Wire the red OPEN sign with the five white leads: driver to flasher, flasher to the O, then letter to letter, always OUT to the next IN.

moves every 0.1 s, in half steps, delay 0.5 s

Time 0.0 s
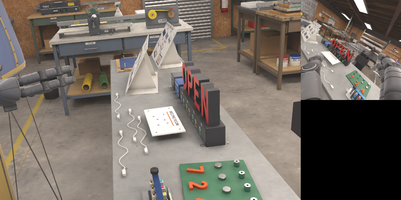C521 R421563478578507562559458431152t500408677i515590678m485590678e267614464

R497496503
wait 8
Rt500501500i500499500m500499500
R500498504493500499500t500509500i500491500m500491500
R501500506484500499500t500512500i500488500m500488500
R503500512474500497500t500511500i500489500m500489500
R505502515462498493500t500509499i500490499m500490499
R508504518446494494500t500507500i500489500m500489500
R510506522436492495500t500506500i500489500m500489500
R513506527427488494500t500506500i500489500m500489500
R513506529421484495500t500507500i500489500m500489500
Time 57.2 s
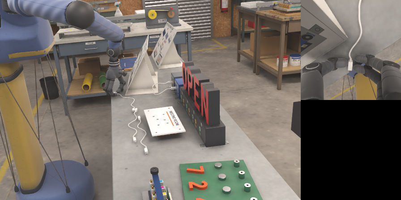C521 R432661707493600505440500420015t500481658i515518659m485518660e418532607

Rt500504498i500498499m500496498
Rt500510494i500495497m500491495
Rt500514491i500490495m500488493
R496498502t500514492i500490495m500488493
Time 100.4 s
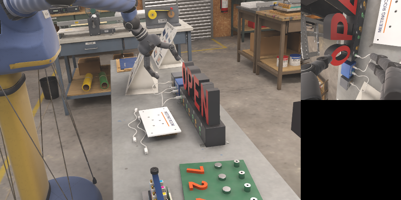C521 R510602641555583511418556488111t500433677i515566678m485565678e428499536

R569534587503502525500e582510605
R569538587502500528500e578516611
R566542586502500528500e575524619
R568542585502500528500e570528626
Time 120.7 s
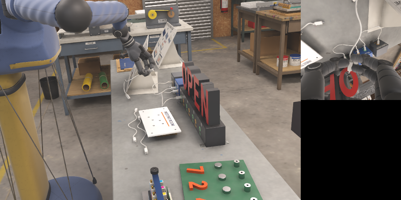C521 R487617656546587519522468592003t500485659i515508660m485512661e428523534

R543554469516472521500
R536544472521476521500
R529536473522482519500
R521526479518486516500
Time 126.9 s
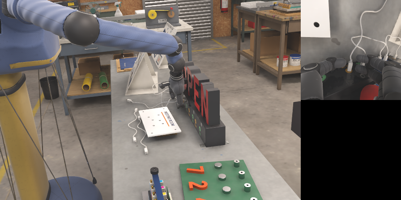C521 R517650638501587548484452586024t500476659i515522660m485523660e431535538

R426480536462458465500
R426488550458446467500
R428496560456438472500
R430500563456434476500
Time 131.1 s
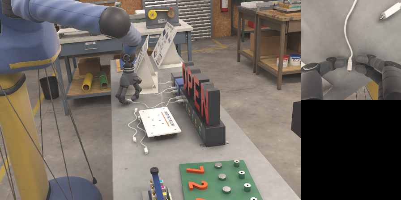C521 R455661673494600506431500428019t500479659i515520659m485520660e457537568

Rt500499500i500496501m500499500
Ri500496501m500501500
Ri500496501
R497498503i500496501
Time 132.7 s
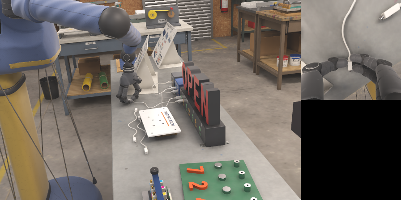C521 R455661673494600507431500428007t500481659i515506660m485515660e457537568

hold
hold
R498496501
R498492501
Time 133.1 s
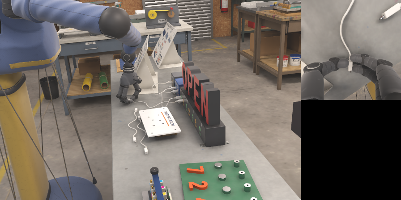C521 R455661673493600507431500428004t500484658i515507659m485514660e457537568

R499486503
R502478499
R508466494499508498500
R516454488500516496500
R523442478500526491500
R527434472501536488500
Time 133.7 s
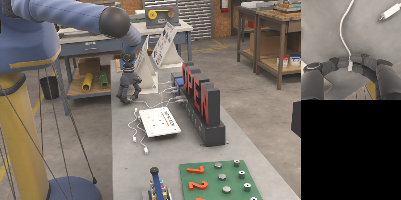C521 R455660673493600507431500428004t500484658i515507659m485514660e457537567

R539430464502548486500e464460451
R549434458504560485500e459462449
R560442453506568484500e455468446
R567454449507572486500
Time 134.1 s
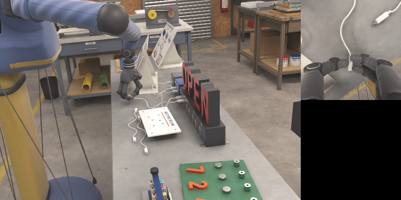C521 R458653671496600507426502432004t500484658i515507659m485514660e456533564

R575470448510574489500
R578488444516574492500
R577506438522572499500
R574518435528570503500e434514443
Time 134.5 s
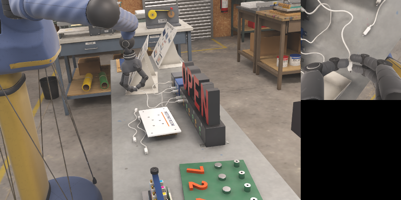C521 R468638662511599509406513470004t500484658i515507660m485514660e446523551

R569528430533570509500
R564534429539568517500
R558540429542564525500
R553542434542562529500
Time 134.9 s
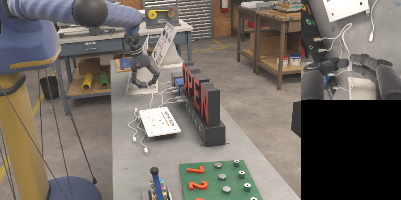C521 R484633651521597509404519520004t500484658i515507660m485513660e439522544

R546542443537554532500
R538538454532546531500e493526499
R527532468527536529500e503522505
R516524477521526526500e509520509
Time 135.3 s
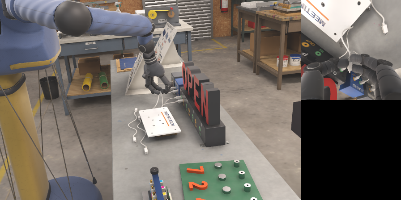C521 R502640634519595523433495574004t500484658i515507660m485513660e422528531

R508516488513516518500e511518510
R505506496508508512500e509512509
R498504501
R498500501
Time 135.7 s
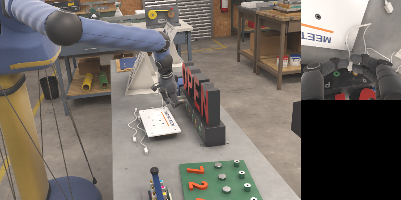C521 R512649623508590543471461587004t500484658i515507660m485513660e420533530

hold
hold
hold
hold
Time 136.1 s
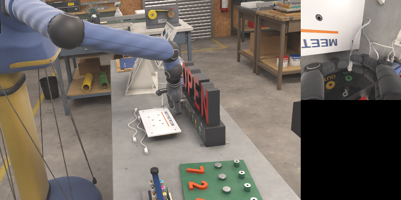C521 R514652620501586551487450586004t500484658i515507660m485513660e421536531

R496498502500502500500t500514492i500488493
R501496502t500516491i500486492m500486493
R506496504500500500500
R509496505
R509496505
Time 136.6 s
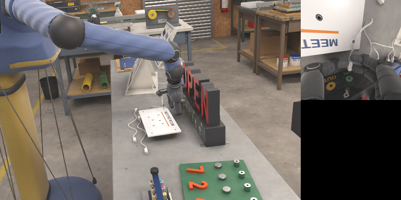C521 R514652620501586550486450586004t500484658i515507660m485513660e421536531

R508496503t500513493i500488494m500488494
R508496503t500511494i500489495m500490495
R510496502t500512494
R511496504i500489494
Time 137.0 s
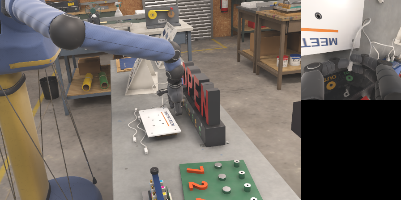C521 R515652620501586551487450586004t500484658i515507660m485513660e423536532

R509496505
R506496504
R504494505
R504492505
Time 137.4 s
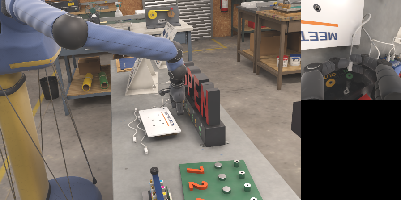C521 R517652621501586551487450586004t500484658i515507661m485514660e424536533

R507492506t500513493i500488493m500489494
R508494507t500515491i500487492m500488493
R510494507t500517490i500485491m500486492
R511494506i500485490
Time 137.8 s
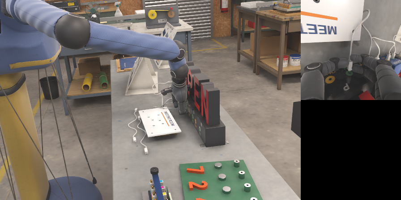C521 R519652621501586551487450586004t500484658i515507661m485514661e425536534

R511494506
R511494506
R513494505
R511494506
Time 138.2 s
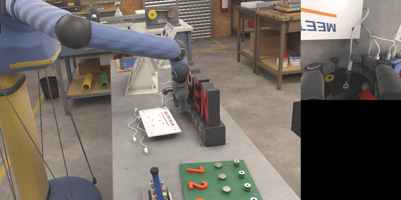C521 R520652621501586550487450586003t500484659i515507661m485512660e427536535

hold
hold
R504494505
R497494503
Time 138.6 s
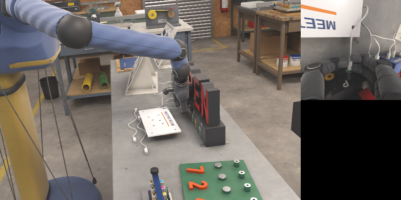C521 R521652622501586551487450586003t500484659i515507661m485512660e428537536

R495494504
R495494504
R495494504
hold
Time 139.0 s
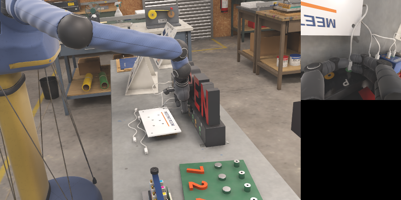C521 R522652622501586550487450586003t500484659i515507661m485512660e428537536

hold
Rt500516490i500487492m500489493
Rt500507495i500499496m500498497
Rt500496500i500511499m500508500
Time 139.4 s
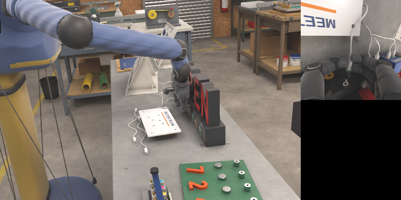C521 R521652622501586551487450586003t500484659i515507661m485512660e427537535

Rt500492501i500513499m500511500
Rt500491501i500515499m500512501
Rt500493500i500509500m500507501
Rt500498499i500504500m500502500
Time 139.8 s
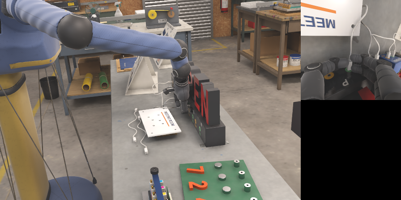C521 R521652622501586551487450586003t500484659i515507661m485511660e427536535

hold
Rt500501500m500499500
hold
R496496502
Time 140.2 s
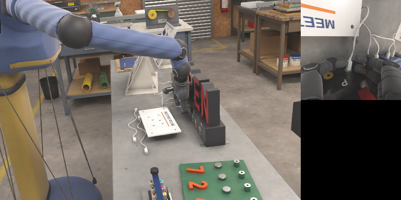C521 R521651622501586551487450586023t500476659i515521659m485522660e427536535

R496492500e505494502
R491486495497500499500
R483480492494502496500
R473474488490502492500
R461466487485502487500
R448460489480500481500
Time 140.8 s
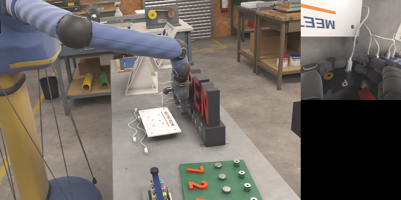C521 R521651622501586550487450586025t500476659i515523660m485522660e427536535

R438458495473494475500
R430464506465486472500
R424472517460476470500
R424480531458464471500e497490499
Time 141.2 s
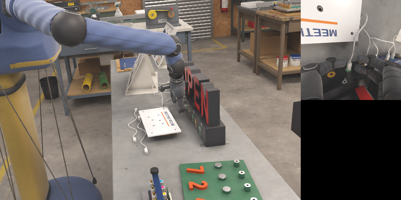C521 R517647619506589545486456589025t500476659i515523660m485522660e423533532

R425490543456452476500e528490518
R428502553456446485500e554498530
R429508557460440494500
R431514556468436506500
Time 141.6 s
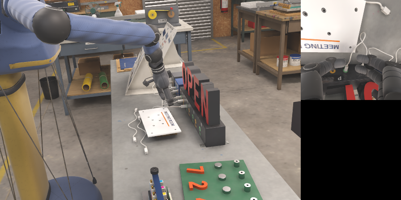C521 R503640618522594525473481594025t500476659i515523660m485522660e412528524

R431520556475436518500
R436524552485436525500
R442524547493440528500
R450522541499448527500e526506523
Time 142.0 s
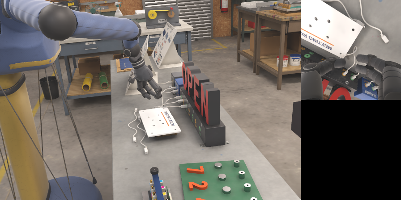C521 R485639628532595504435519574025t500476659i515523660m485522660e419527529

R461520534502458523500e521500517
R472514524504470518500e511502510
R479508516504480514500e502510504
R487502510503488507500e497506499
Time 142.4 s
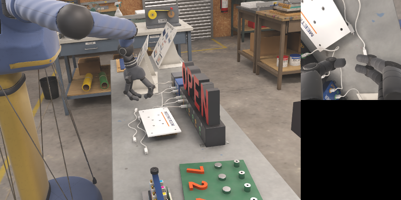C521 R473644637519598503409517537025t500476659i515523660m485522660e428529535

hold
hold
hold
hold
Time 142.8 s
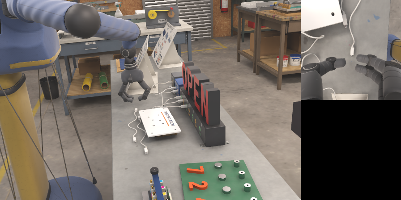C521 R465648644503600508400502509025t500476659i515523660m485522660e434529539

hold
R497504497
R497512493500502500500
R497522484500504500500
R496532478500506500500
